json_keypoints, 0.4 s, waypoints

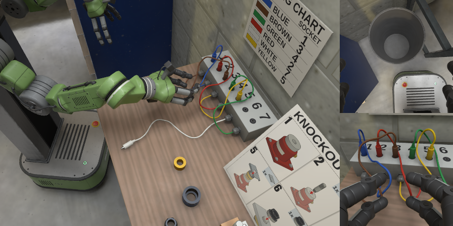R 661 -170 117, 74 51 -45, 56 -83 -1, 24, tips 18 -20 147, 18 20 146, -18 20 146, -18 -20 147. L 328 188 8, 34 -1 -94, -6 -100 -1, 126, tips 18 74 147, 18 -74 147, -18 -74 147, -18 74 147. Camera 633 -720 777, -3 56 -83, 100 8 2
{"right": {"points": [572.4, -230.8, 170.5, 648.2, -151.7, 116.8, 673.2, -188.2, 116.5], "thumb": [18.4, -20.0, 146.7], "index": [18.4, 20.2, 146.3], "middle": [-18.4, 20.4, 146.4], "ring": [-18.4, -20.1, 146.8]}, "left": {"points": [287.0, 189.5, 120.3, 323.6, 115.0, 6.9, 332.5, 260.8, 8.1], "thumb": [18.4, 74.0, 146.6], "index": [18.4, -74.1, 146.5], "middle": [-18.4, -74.1, 146.5], "ring": [-18.4, 74.1, 146.5]}}

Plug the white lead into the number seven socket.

{"right": {"points": [522.8, -288.1, 201.0, 565.4, -226.9, 104.4, 592.5, -262.1, 104.3], "thumb": [18.3, -20.2, 146.7], "index": [18.4, 20.4, 146.3], "middle": [-18.4, 20.7, 146.8], "ring": [-18.4, -19.9, 146.8]}, "left": {"points": [286.7, 189.5, 120.3, 323.4, 115.0, 7.0, 332.5, 260.8, 8.2]}}
